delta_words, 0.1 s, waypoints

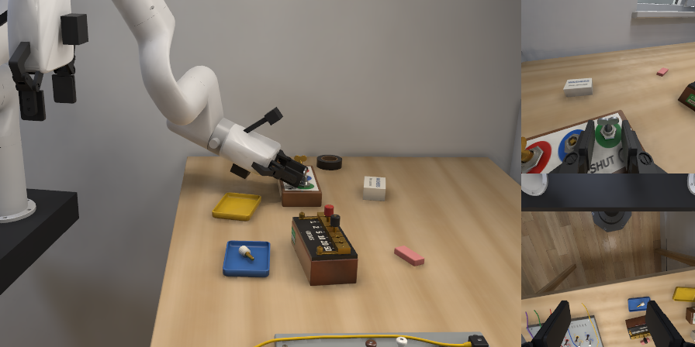R -283 222 900, 0 100 0, 15 0 99, 89. L 72 462 1307, 89 37 -26, -29 1 -96, 35. Camera 520, 1 34 94, 100 -2 0

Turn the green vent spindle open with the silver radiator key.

R right 0 L right 4 up 5 away 6 tipaway 4 cw 17 tipleft 9
